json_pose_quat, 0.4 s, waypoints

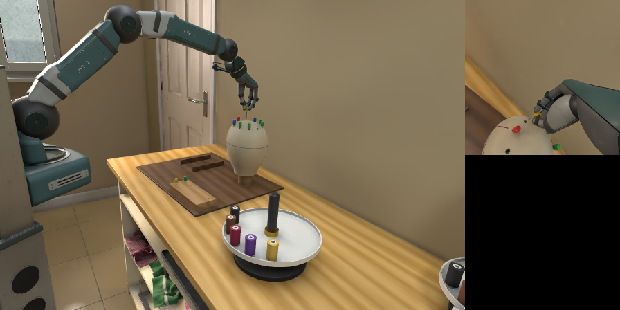R 696 -314 1105, 0 0 -100, 89 -46 0, 3, tips 15 36 124, 24 55 125, 6 54 125. Camera -417 -800 1308, 85 42 -32, 45 -89 3
{"arm": {"position": [0.696, -0.314, 1.105], "rotation": [0.002, -0.854, -0.520, 0.002], "gripper": 0.003, "thumb": [0.015, 0.036, 0.124], "index": [0.024, 0.055, 0.125], "middle": [0.006, 0.054, 0.125]}}

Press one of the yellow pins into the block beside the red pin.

{"arm": {"position": [0.695, -0.313, 1.094], "gripper": 0.000, "thumb": [0.015, 0.045, 0.121], "index": [0.023, 0.050, 0.123], "middle": [0.005, 0.048, 0.123]}}
